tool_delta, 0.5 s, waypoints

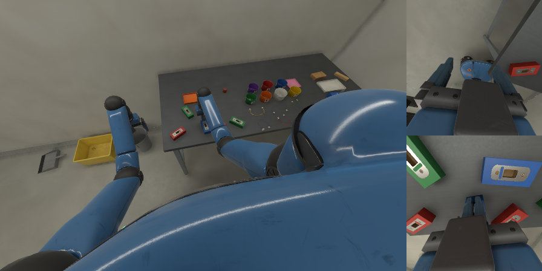R 2 746 550, 0 100 1, 96 0 28, 7. L -375 663 398, 0 100 0, 92 0 40, 94. Camera 788, 0 87 49, 100 0 0

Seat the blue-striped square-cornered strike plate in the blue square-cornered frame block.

R493500499500500501501 L501501500
